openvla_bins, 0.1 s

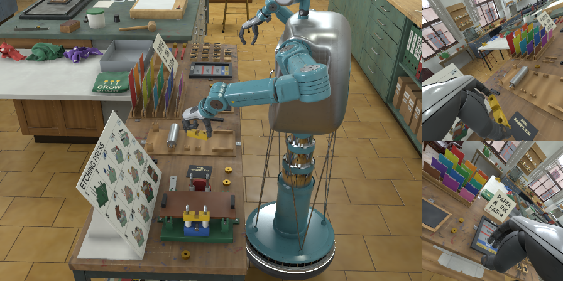R 191 -501 2191, 0 85 53, -96 -15 25, 27, tips 14 26 124, 21 68 125, 4 68 125. L -48 -30 1491, 9 69 72, 93 20 -32, 47, tips 15 -4 125, 15 -88 125, 6 -44 63. Base. Camera 949, 0 -85 -53

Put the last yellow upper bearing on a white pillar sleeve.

128 128 128 128 128 128 73 128 128 128 128 128 128 128 128 128 129 136 107 128 118 122 86 128 128 128 128 128 128 128 128 128 128 128 128
